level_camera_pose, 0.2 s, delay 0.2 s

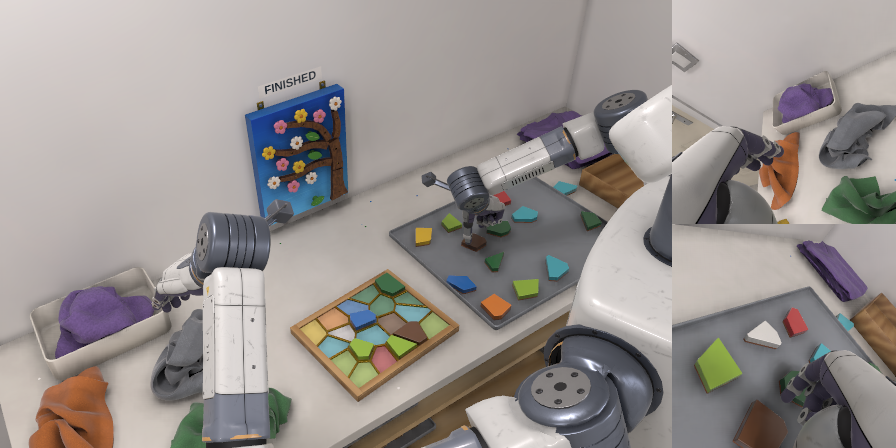R 285 980 1152, 0 100 0, 58 0 81, 35, tips 15 12 124, 15 81 126, 6 43 74, -10 40 66, -21 39 59. L -214 670 626, 0 100 0, 79 0 -61, 96, tips 15 12 123, 21 -106 124, 4 -106 125, -12 -107 122, -28 -104 102. Base. Camera 1028, -3 63 77, 100 5 0
R571745538500600500558500581035t500500500i500500500m500500500r500500500l500500500 L447668406500600500579500439096t500500500i500500500m500500500r500500500l500500500 B500500500

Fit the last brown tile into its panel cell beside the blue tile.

R571749538500600500557500582035t499499500m500500499r500501500 L447668407
